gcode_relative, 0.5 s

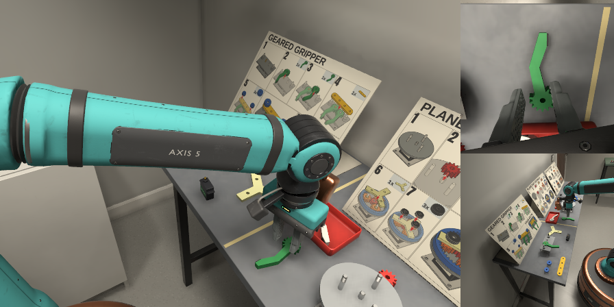R 481 -207 54, 0 0 -100, -7 100 0, 31. Camera 123 -422 568, 54 58 -61, 75 -66 3

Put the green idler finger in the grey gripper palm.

G91 G1 X0.5 Y0.9 Z-15.6 A0.1 B0.2 C-0.7 S30.5
